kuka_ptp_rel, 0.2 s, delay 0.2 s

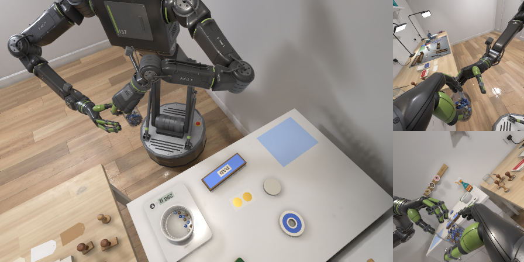R joints 64 47 -105 104 -133 -28 -77, 397 9 142, -35 94 0, 94 35 0, 93, tips 15 -7 125, 21 102 126, 4 101 125, -13 102 122, -28 101 104. L joints 60 48 -57 126 75 -68 38, 384 61 188, -22 -27 -94, -77 63 0, 42, tips 14 -18 124, 24 -71 125, 6 -79 126, -10 -43 56, -22 -42 51. Torso joints 438. Camera 791 466 799, -50 -17 -85, -25 97 -5

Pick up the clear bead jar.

R: PTP_REL {A1 -4.68, A2 -3.29, A3 5.00, A4 0.83, A5 3.07, A6 4.83, A7 -5.80}
R: GRIP(93.6)
L: PTP_REL {A1 0.02, A2 -0.04, A3 -0.02, A4 -0.05, A5 -0.01, A6 -0.01, A7 0.00}
L: GRIP(26.9)
